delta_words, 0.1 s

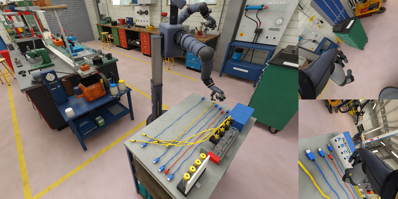R 528 696 893, -6 89 -45, 86 -18 -48, 13, tips 17 27 106, 18 67 108, 6 43 74, -10 40 66, -22 39 60. L 569 261 1444, 0 100 0, -98 0 -19, 13, tips 17 -27 106, 17 -67 107, 6 -43 74, -10 -40 66, -21 -39 60. Base. Camera 807, -3 59 81, 100 4 0

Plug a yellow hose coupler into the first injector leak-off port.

R right 16 down 18 away 50 tipaway 12 cw 6 tipright 4 open 1t500500500i500500500m500500501r500500500l501500499 L right 0 open 1t500500500i500500500m500500500r500500500l500500500 B500500500
